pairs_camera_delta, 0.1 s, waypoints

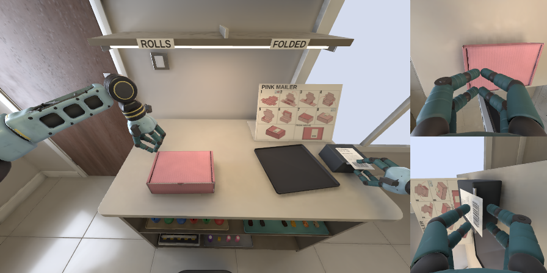R 623 122 535, 2 -19 98, -1 98 19, 27, tips 19 -22 131, 19 22 131, -19 22 131, -19 -22 131. L -185 36 504, 17 74 65, 98 -11 -14, 0, tips 19 11 128, 19 -5 127, -19 -7 127, -19 7 127. Base. Head 0 41. Camera 524, 0 -75 -66

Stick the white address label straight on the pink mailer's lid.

R: position x=+0 y=+0 z=-1 rotation rx=-0.1 ry=+0.0 rz=-0.2 grip=-7 thumb thumb_x=+0 thumb_y=+5 thumb_z=+0 index index_x=+0 index_y=-5 index_z=+0 middle middle_x=+0 middle_y=-5 middle_z=+0 ring ring_x=+0 ring_y=+4 ring_z=+0 | L: position x=+0 y=+0 z=+0 rotation rx=+0.2 ry=-0.5 rz=+0.5 grip=+17 thumb thumb_x=+0 thumb_y=+7 thumb_z=+3 index index_x=+0 index_y=-12 index_z=+5 middle middle_x=+0 middle_y=-9 middle_z=+4 ring ring_x=+0 ring_y=+10 ring_z=+4 | base forward=+0 left=+1 turn_left=+0.0 | head pan=+0.1 tilt=+0.1
